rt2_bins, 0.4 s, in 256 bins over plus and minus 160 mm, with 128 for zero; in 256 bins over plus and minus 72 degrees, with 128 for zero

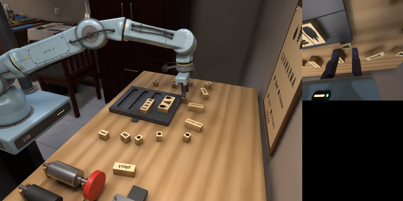R 713 323 53, 13 -1 -99, 1 100 -1, 34. Base. Camera 843 -388 449, -32 78 -54, 93 37 -1

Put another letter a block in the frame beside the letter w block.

0 128 128 126 128 128 128 135 128 128 128
